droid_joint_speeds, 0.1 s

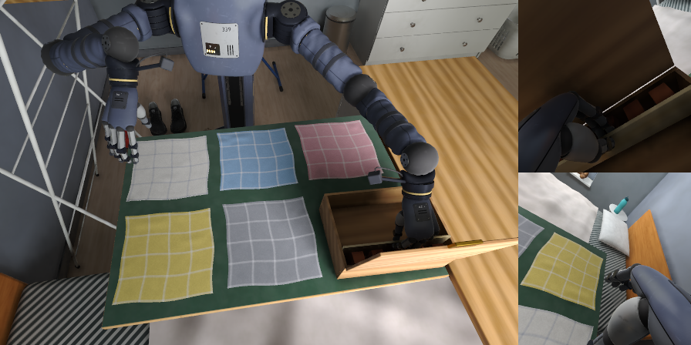R joints 91 35 -66 104 -118 98 -119, 569 -123 240, 0 0 -100, 100 0 0, 96, tips 15 -12 123, 21 106 124, 4 106 125, -13 107 122, -28 104 102. L joints 71 44 -38 43 52 -65 2, 711 538 101, 4 -1 -100, -97 -24 -3, 0, tips 14 -39 125, 23 -54 126, 5 -55 125, -10 -43 56, -22 -42 51. Torso joints 577. Base. Camera 1029 220 799, -57 -5 -82, -10 100 0

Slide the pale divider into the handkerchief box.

[0.00, 0.00, 0.00, 0.00, 0.00, 0.00, 0.00, 0.00, 0.000, 0.000, 0.000, 0.000, 0.000, 0.000, 0.000, 0.000, 0.000, 0.000, 0.000, 0.000, 0.000, 0.000, 0.000, 0.00, 0.00, 0.00, 0.00, 0.00, 0.00, 0.00, 1.00, -0.010, 0.120, 0.050, 0.010, -0.060, 0.020, 0.000, -0.050, 0.030, 0.000, 0.000, 0.000, 0.000, 0.000, 0.000, 0.000, 0.000, 0.000, 0.00]
